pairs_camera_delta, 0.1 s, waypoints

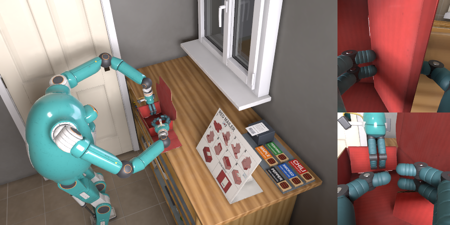R -54 31 2009, -12 -59 80, 97 -24 -3, 7, tips 0 -13 130, 12 11 131, -12 12 131. L -121 -8 2162, 9 77 64, -38 -56 73, 46, tips 0 32 130, 12 -31 131, -12 -31 130. Base. Camera 1389, -8 -77 -64

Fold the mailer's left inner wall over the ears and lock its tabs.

R: position x=-1 y=+3 z=+3 rotation rx=+0.0 ry=+0.1 rz=-0.4 grip=-1 thumb thumb_x=+0 thumb_y=+0 thumb_z=+0 index index_x=+0 index_y=+0 index_z=-1 middle middle_x=+0 middle_y=-1 middle_z=+0 | L: position x=+0 y=+2 z=+2 rotation rx=-0.3 ry=+0.5 rz=+0.3 grip=-5 thumb thumb_x=+0 thumb_y=-6 thumb_z=+0 index index_x=+0 index_y=+1 index_z=+0 middle middle_x=+0 middle_y=+1 middle_z=+0 | base forward=-1 left=+0 turn_left=+0.0
